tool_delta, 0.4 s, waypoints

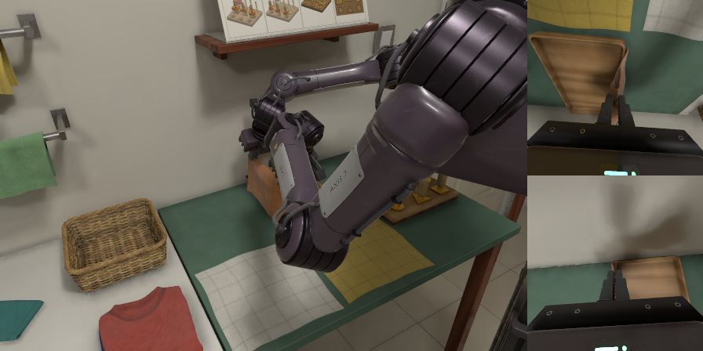R -51 523 1012, -26 84 48, 89 2 46, 2. L 36 523 848, -21 90 38, -88 -1 -47, 9. Base. Camera 648, -2 51 86, 100 4 0

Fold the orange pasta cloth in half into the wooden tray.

R496534506503500502498 L504467506498499501496 B500500500
